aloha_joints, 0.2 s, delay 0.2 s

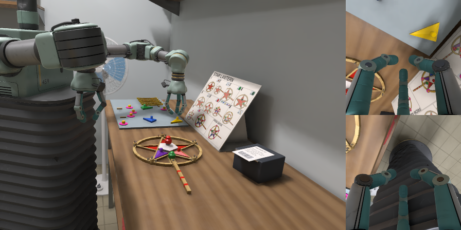R joints 98 19 -85 143 -114 107 62, 267 -60 149, 0 0 -100, -89 -46 0, 31, tips 0 -24 147, 20 12 146, -21 12 146. L joints 94 56 -98 99 -121 103 98, 498 342 87, 1 0 -100, 4 100 0, 24, tips 0 20 146, 17 -10 146, -18 -10 146. Torso joints 310. Base. Camera 698 -838 418, -17 94 -28, 98 19 6
[1.641, 0.985, -1.702, 1.724, -2.106, 1.789, 1.704, 0.17, 0.000, 0.020, 0.146, 0.017, -0.010, 0.146, -0.018, -0.010, 0.146, 1.719, 0.338, -1.488, 2.490, -1.981, 1.872, 1.077, 0.22, 0.000, -0.024, 0.147, 0.020, 0.012, 0.146, -0.021, 0.012, 0.146, 0.310, 0.000, 0.000, 0.000]

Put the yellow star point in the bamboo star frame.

[1.607, 1.086, -1.691, 1.611, -2.118, 1.780, 1.782, 0.17, 0.000, 0.020, 0.146, 0.017, -0.010, 0.146, -0.017, -0.009, 0.146, 1.719, 0.339, -1.489, 2.490, -1.981, 1.872, 1.076, 0.22, 0.000, -0.024, 0.147, 0.020, 0.012, 0.146, -0.020, 0.012, 0.146, 0.310, 0.000, 0.000, 0.000]
